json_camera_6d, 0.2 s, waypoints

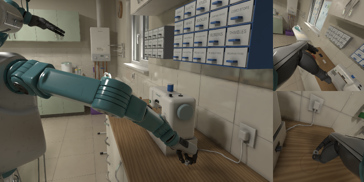R 216 299 794, 13 85 51, 94 5 -33, 7, tips 15 30 124, 15 62 125, 6 44 69. L -419 -321 998, 88 47 4, -2 13 -99, 96, tips 15 12 123, 21 -106 124, 4 -106 125. Camera 503, 0 -98 -21
{"right": {"position": [0.216, 0.299, 0.794], "rotation": [0.313, -0.522, 0.794, 0.941, 0.055, -0.335], "gripper": 0.007, "thumb": [0.015, 0.030, 0.124], "index": [0.015, 0.062, 0.125], "middle": [0.006, 0.044, 0.069]}, "left": {"position": [-0.419, -0.321, 0.998], "rotation": [0.471, -0.873, -0.125, -0.020, 0.131, -0.991], "gripper": 0.096, "thumb": [0.015, 0.012, 0.123], "index": [0.021, -0.106, 0.124], "middle": [0.004, -0.106, 0.125]}}

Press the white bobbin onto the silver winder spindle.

{"right": {"position": [0.218, 0.254, 0.786], "rotation": [0.262, -0.526, 0.809, 0.958, 0.043, -0.282], "gripper": 0.000, "thumb": [0.015, 0.033, 0.124], "index": [0.016, 0.059, 0.124], "middle": [0.006, 0.043, 0.067]}, "left": {"position": [-0.419, -0.321, 0.998], "rotation": [0.471, -0.873, -0.125, -0.020, 0.131, -0.991], "gripper": 0.096, "thumb": [0.015, 0.012, 0.123], "index": [0.021, -0.106, 0.124], "middle": [0.004, -0.106, 0.125]}}
